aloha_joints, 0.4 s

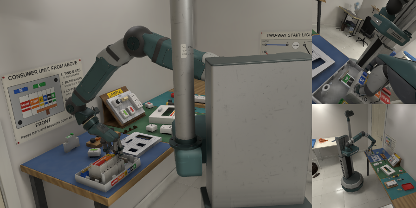R joints -70 59 77 84 -166, 236 426 70, 12 -10 -99, -51 -86 2, 27, tips 14 17 124, 14 74 126, 7 45 63. Torso joints 689. Base. Camera -765 232 586, 95 2 -31, 0 -100 -6
[-1.227, 1.022, 1.342, 1.461, -2.904, 0.29, 0.014, 0.017, 0.124, 0.014, 0.074, 0.126, 0.007, 0.045, 0.063, 0.689, 0.000, 0.000, 0.000]

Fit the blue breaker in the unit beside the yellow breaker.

[-1.228, 1.019, 1.344, 1.463, -2.904, 0.41, 0.015, 0.010, 0.124, 0.015, 0.083, 0.126, 0.007, 0.044, 0.070, 0.689, 0.000, 0.000, -0.001]
